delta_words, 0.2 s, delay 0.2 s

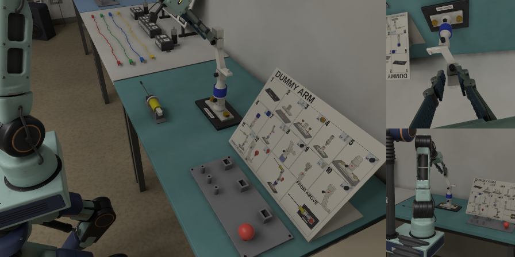R 43 396 979, 66 74 14, -42 21 88, 29. Base. Camera 716, 0 64 77, 100 0 0

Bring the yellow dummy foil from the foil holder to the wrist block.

R left 37 up 21 near 5 tipnear 7 ccw 8 tipleft 6 open 17 B500500500
